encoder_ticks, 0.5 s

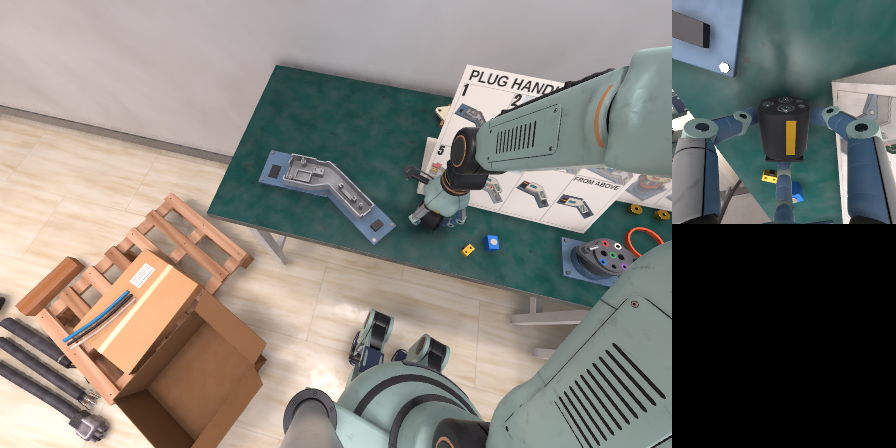R joints -20 20 120 -7 30 61, 364 146 36, 0 0 -100, 82 -57 0, 60, tips 0 -38 146, 33 19 146, -33 19 146. Torso joints 189. Base. Camera 28 235 642, 32 16 -93, 45 -90 0
1817,2279,3410,1967,2389,2737,60,0,-38,146,33,19,146,-33,19,146,189,0,0,2048

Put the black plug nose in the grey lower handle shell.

1806,2249,3395,1973,2443,2728,43,0,-26,143,18,10,142,-19,11,142,189,0,0,2048
